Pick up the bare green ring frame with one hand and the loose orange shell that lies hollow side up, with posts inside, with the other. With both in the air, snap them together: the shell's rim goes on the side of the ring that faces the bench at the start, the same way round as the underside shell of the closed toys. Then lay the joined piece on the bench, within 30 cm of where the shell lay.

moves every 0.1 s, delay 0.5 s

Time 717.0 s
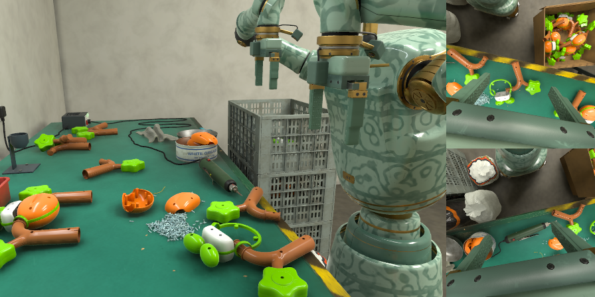C515 R531521502499600499522499403110e523480573 L547532395500600500522500403110e611491364

hold
R500503500 L500502500
R499510500e497507500 L499510500e496516497
R499518500500500499500e495514500 L499519500500500499500e493528495
R498525500e492520500 L499526500e493535494
R499524500e492521499 L499523500e495531495
R501521500e491521499 L501521500e495529496
R502519501e491520498 L501520500e495530496
R500518500e492519498 L500518500e495528496
R501517501e492519498 L501517501e495528496
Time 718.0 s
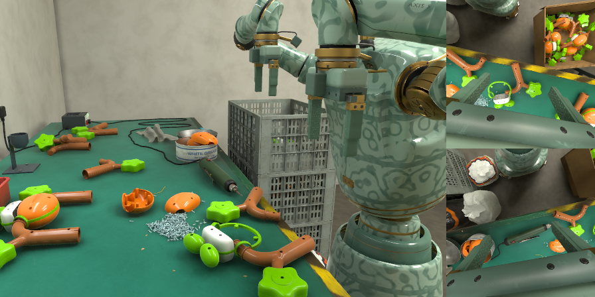C515 R530527502500600499522499403110e521483573 L547538395501600500522500403110e610497363

R503513501e493517498 L502513501e495528496
R503505501500500501500e496509498 L503505501500500501500e497519498
hold
hold
hold
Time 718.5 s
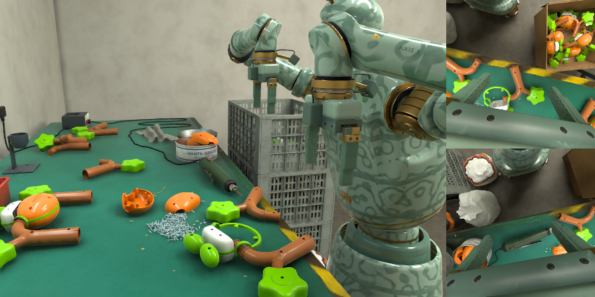C515 R530538502500600499522499403110e517494572 L546549395500600500522500403110e607513360

hold
R499503490496503493500 L496501500500499499500
R498504480490506486500 L493501501500498499500
R495506470485509480500 L487501502500496499500
R494505463481512476500 L484501503500495499500
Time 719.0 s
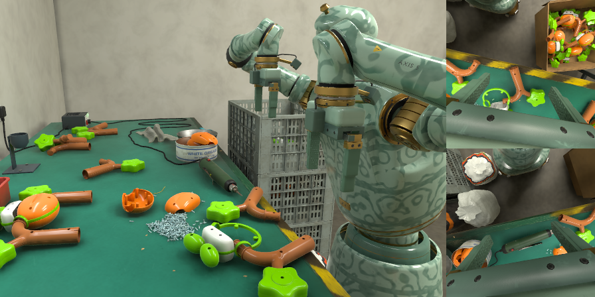C515 R531540502499600499522499403110e515498572 L547551395499600500522500403110e606521359

R494502460478515474500 L484502502501495499500
R493499461478516474500 L484502502501495499500
R492497462478518475500 L484502503501495499500
R489495462479519475500 L484502502500496500500
R486493463480520475500 L484502502500496500500
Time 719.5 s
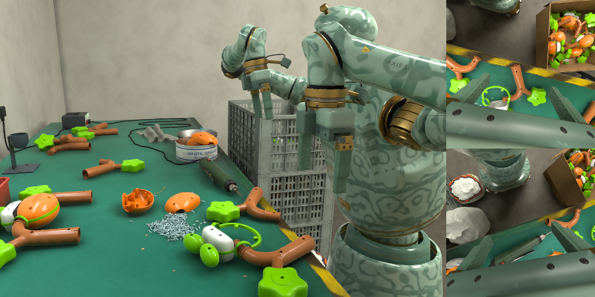C515 R529542493521596482510480403110e511508571 L543552395501600500527500404110e603520360

R484493463482521475500 L484502502500495499500
R479493465483523475500 L484503503500495499500
R475493466485524475500 L484504503501495499500
R472494467487525476500 L484504502501495499500
R468496468489526476500 L484504502500495500500
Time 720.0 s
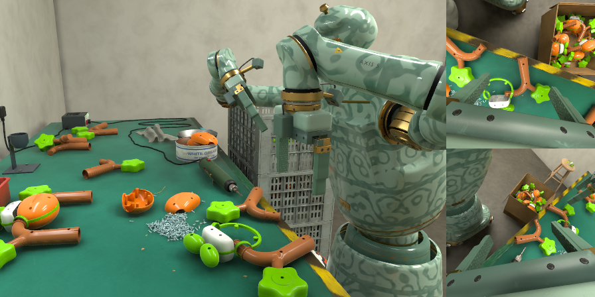C515 R524542472547564439464450421110e506534571 L534553397503600502535500406110e594517361

R463500471491528476500 L485504503500496500500
R460504473494529477500 L485504503500496499500
R458508476497530478500 L485506502501495499500
R457512479499531479500 L485507502501495499500
R456517483501531480500 L486507503500496500500
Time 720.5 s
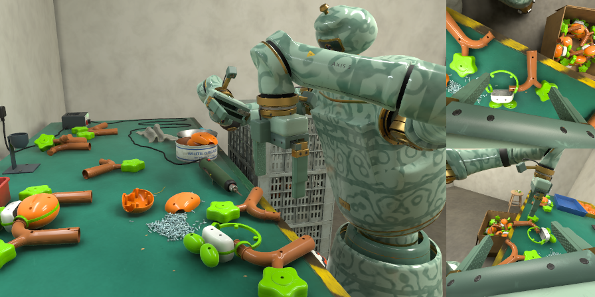C515 R511539454533524409417461460110e508555568 L525555398505600503544500410110e586516364

R456522487504531481500 L486508503500496500500
R456527492507533483500 L487509502500496499500
R462528495509532484500e497491474 L488510502500496499500
R474523498509525488500e482445493 L491508502500497500500
R483517502508517493500e478416502 L495505502
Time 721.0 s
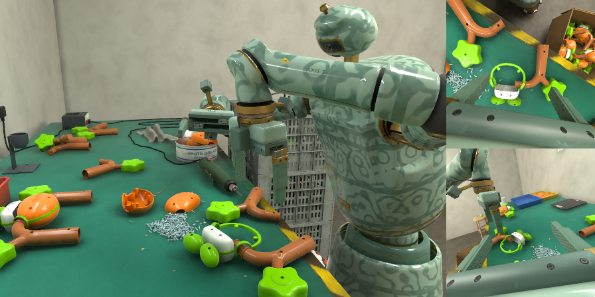C515 R488543441488513402401499512110e509561563 L516559399507600505551500414110e578515367

R484514508507515495500e487427499 L498505501500499500500
R484514509506514494500e496460491 L497505501500498500500
R487515506507513494500 L496505501
R486522508511518492500 L496509502501499500500
R485529512516525490500e505474463 L496513502501498500500
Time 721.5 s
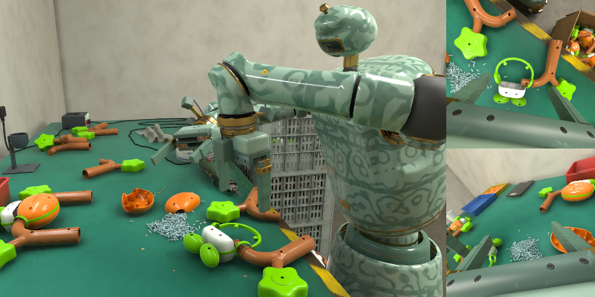C515 R470557437448533421422519559110e507557551 L510564400508600505556500417110e572517370

R487529514518526490500e509466458 L497514501
R491522515516523492500e512468459 L499512501
R495516513512517494500e512478467 L500508502
R498510510509512496500e509489476 L500506501500500500500
R500505506506507497500e506496486
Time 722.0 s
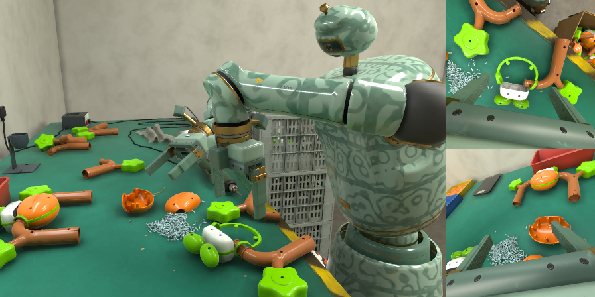C515 R462567442434551445445517582110e504536545 L508568401509599506558500419110e570519370

R501502502
L501499501
hold
R500500500
R496503499502500501500 L502504502
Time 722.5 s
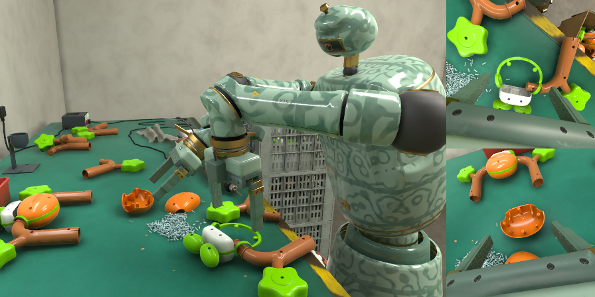C515 R458577448429568482476501597110e509524527 L507573401509599506559500420110e569522370

R492508498504499502500 L504510504
R488512497504499502500 L504515504
R485513498503499501500 L503517503
R487512498 L503515502500500501500
R490509498501500501500 L503512501
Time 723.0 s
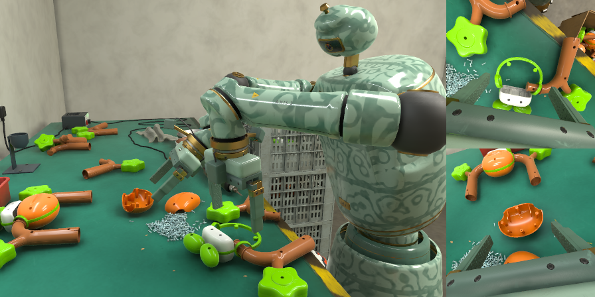C515 R457578448429568484478500597110e510523526 L507574401509599506559500420110e569522370

R494506499 L502508501
R496503499 L501505501
R498501500 L501502501
R499500500
hold
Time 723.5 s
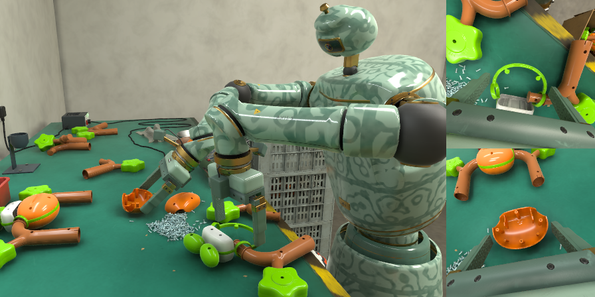C515 R450585446428568487477493597110e512530520 L509582403508599506559500420110e570526369

R501499500 L500499500
hold
hold
hold
R501498501
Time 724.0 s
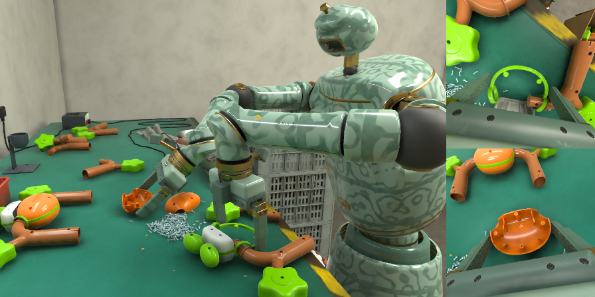C515 R449586446427568487477493597110e512532519 L509584403508599506559501420110e570527369

L501498501
hold
L501499500
hold
R501499500500500500487 L501500500500500500460
L501499500500500500460
L500499500500500500460
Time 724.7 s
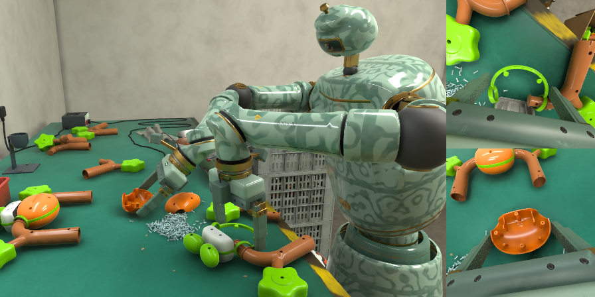C515 R449586446427568487477493597110e512531519 L509584403508599506560501420110e570527369

L500499500500500500490
R501494500 L500497501500500500490
R501485499499498500500 L500492502500500500490
R502477498498495501500 L499487504
R505473495497490501500 L497486507
R508476492496486501500 L495488509
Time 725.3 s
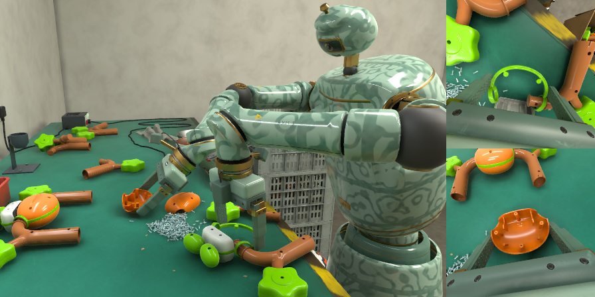C515 R449586446427568487477493597099e512531519 L509584403508599507560501420103e570527369

R509482491495484502500 L494493511
R509488492495485502500 L493497512
R508492493496487502500 L493499512
R507495494496489502500 L493498512
R506497496497492501500 L494495511
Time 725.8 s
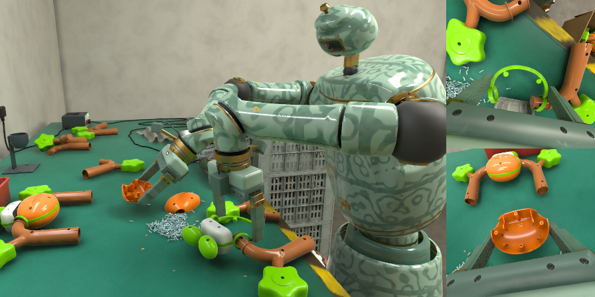C515 R450578445428567480469495595098e511527523 L508580405508599507560501420103e569525370

R504498497498495500500 L495494509
R502498498499497500500
hold
hold
hold
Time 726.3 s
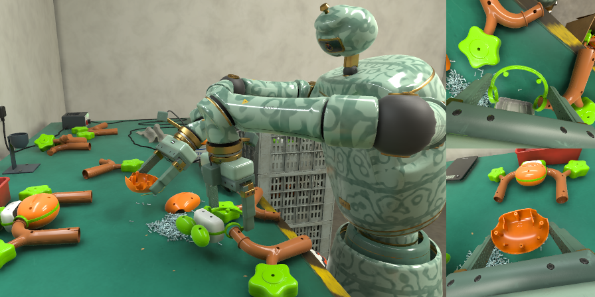C515 R454572440434561456445501584098e507526534 L504578411508599507559500420103e563523374

hold
R501500501
hold
hold
hold
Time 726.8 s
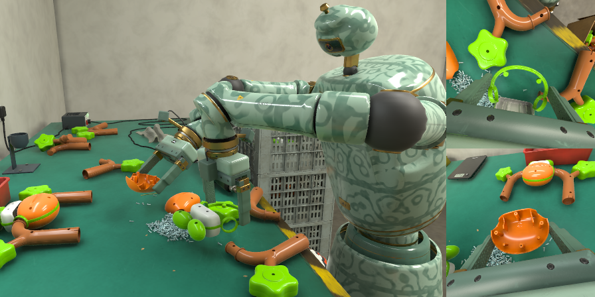C515 R455571440436561453442502581098e507527535 L503576413508599507559501420103e562522375

R503499498500496500500 L497488503500496500500
R506499496499491500500 L494478505501492500500
R508498495498486500500 L490471508502487499500
R510497493497482500500 L488470510503484499500
R511497492497481501500 L487472510503483499500
R513497492497481501500e498503511 L487476510503482499500
R513497492496481500500 L487478511504482499500
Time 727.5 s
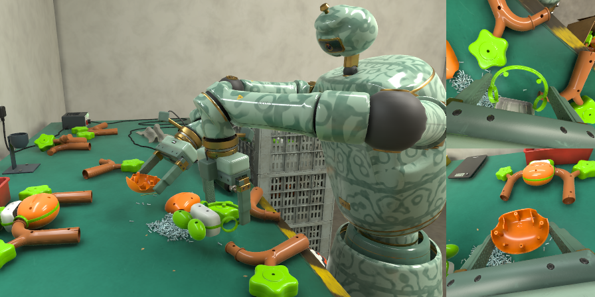C515 R456571439438561451439502579098e506527537 L502573413508599507563501422103e561520376

R513496492496481500500 L486480511504482499500
R513496492495481501500 L486482510503482499500
R513496492494481502500 L487483510503482499500
R514496493493482502500 L487484511503482499500
R514495493493482502500 L486485510503483499500
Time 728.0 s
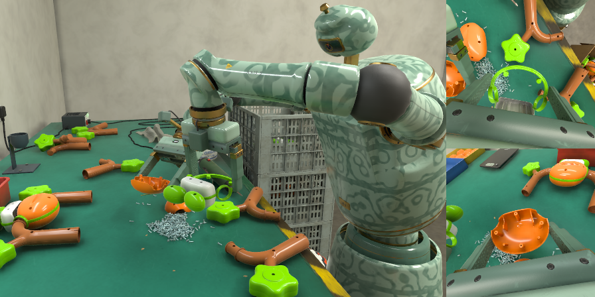C515 R461571435457558431417504555098e505530543 L495559418507599515583503444103e557511382

R514495493492482502500 L486486510503483499500
R515495492491482502500 L486486510503482499500
R515495492491482503500 L486487511503482499500
R515495493490483503500 L487489511503483499500
R513495494490486502500 L488493510503484500500
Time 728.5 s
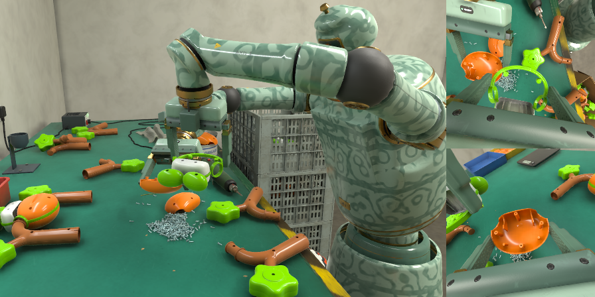C515 R467569431480550416404506527098e504537545 L488551423504597523596503472103e554507388

R511495495491489502500 L490495508502487500500
R508496496493491502500 L492498507502490500500
R506498498495494502500 L495501506501493500500
R504498499498497501500 L498502503
L500500501500499500500
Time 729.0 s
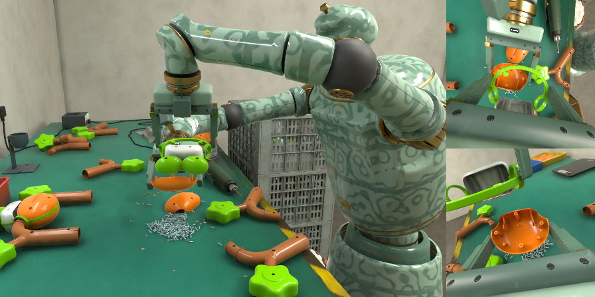C515 R474567428507536407400504494098e507551541 L481545429498596529600501504103e551504394

L501499501
hold
L501501501
L503505502499501500500
L505510504498501501500
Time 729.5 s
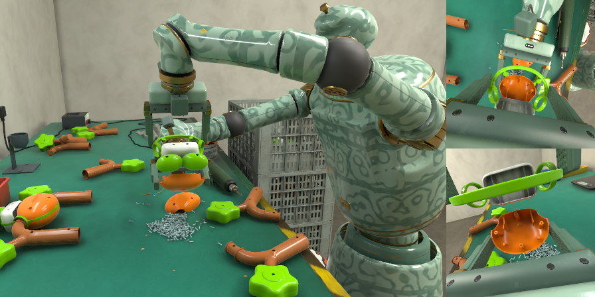C515 R478566426520527406402500480098e509555537 L477544432494595531598500521103e549503397

L504512501
L503509497
L502506496
L502505496
L502505496
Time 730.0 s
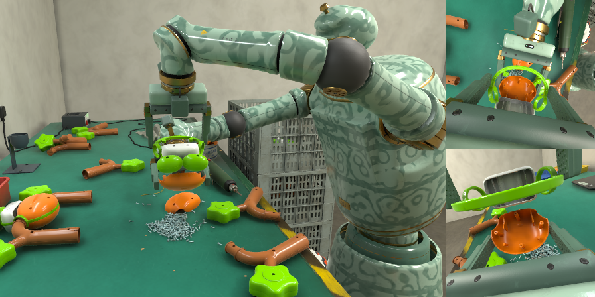C515 R478566426520527406402500480098e509555537 L477545433494595530598500521103e549504396

L502505496
L501505497
R500499500499500500500 L501504498
L501502499
hold
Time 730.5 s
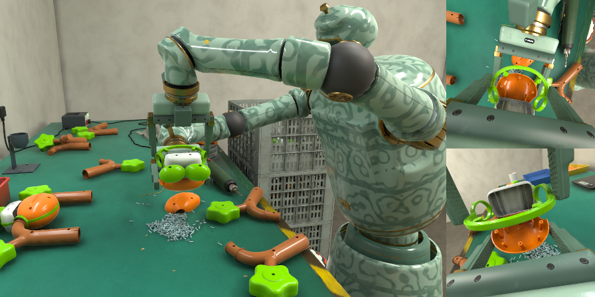C515 R478566426520527406402500480098e509555537 L478550432493595529598501520103e550505394

hold
L501501499494500499500
L500502497490500498500
R501499501 L501502494492500498500
L502502491
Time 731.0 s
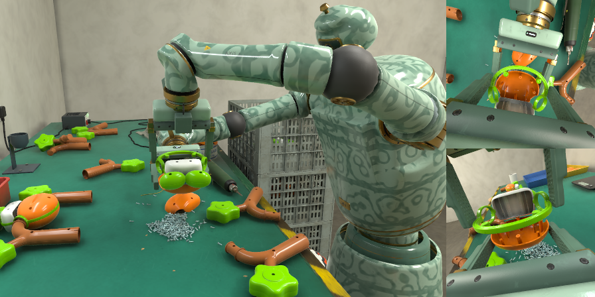C515 R478566426520526406402500480098e509555537 L478553430493595529598501520103e551507392

L502505493
L502508497
L501510500
L501510501
L501509502
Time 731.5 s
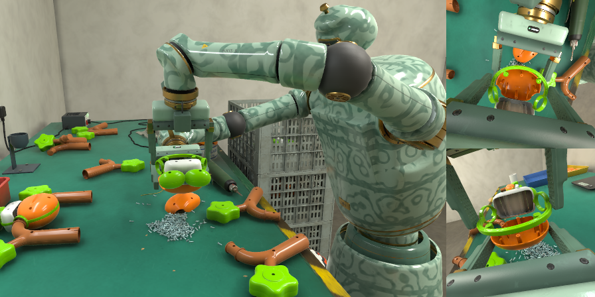C515 R478566426520526405402500480098e509556537 L478554429495598520598500520103e549505395

L500506501
hold
hold
L501499501
hold
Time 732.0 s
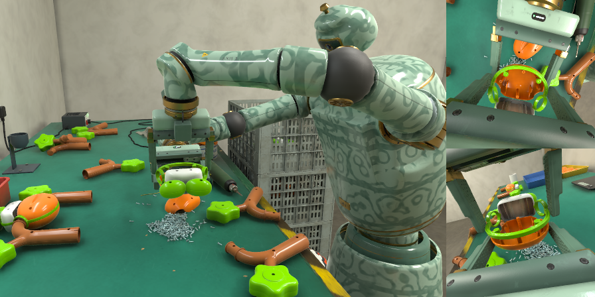C515 R478566426520526406402500480098e509556537 L479559427496598520598500520103e550508393

hold
L501499501501500500500
R501499500500500500490 L501500501502499500500
R501499500500500500490 L500500501502499500500
R501499500500500500490
R501499500500500500490 L501503501
L501508502
